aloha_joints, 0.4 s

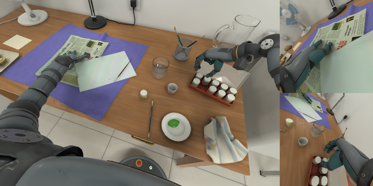R joints 67 35 -56 70 87 -67 -33, 557 -118 864, 0 7 -100, 53 84 6, 37, tips 15 21 124, 24 72 125, 6 72 125, -10 40 66, -21 39 59. L joints 20 51 -14 64 20 -45 50, 497 538 719, 15 9 -98, -69 -70 -17, 49, tips 68 -88 87, 34 -146 93, 6 -157 98, -23 -148 93, -49 -124 82. Torso joints 653. Camera 119 23 1280, 50 17 -85, 32 -95 0
[0.347, 0.890, -0.249, 1.123, 0.357, -0.785, 0.871, 0.51, 0.068, -0.088, 0.087, 0.034, -0.146, 0.093, 0.006, -0.157, 0.098, -0.023, -0.148, 0.093, -0.049, -0.124, 0.082, 1.162, 0.603, -0.973, 1.218, 1.519, -1.178, -0.568, 0.38, 0.015, 0.021, 0.124, 0.024, 0.072, 0.125, 0.006, 0.072, 0.125, -0.010, 0.040, 0.066, -0.021, 0.039, 0.059, 0.653]

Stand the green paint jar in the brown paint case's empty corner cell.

[0.336, 0.958, -0.288, 1.062, 0.612, -0.650, 0.612, 0.51, 0.067, -0.087, 0.088, 0.034, -0.146, 0.093, 0.007, -0.155, 0.100, -0.023, -0.148, 0.093, -0.049, -0.124, 0.082, 1.163, 0.603, -0.973, 1.217, 1.518, -1.178, -0.568, 0.38, 0.015, 0.021, 0.124, 0.025, 0.073, 0.125, 0.006, 0.072, 0.125, -0.010, 0.041, 0.065, -0.021, 0.040, 0.059, 0.653]
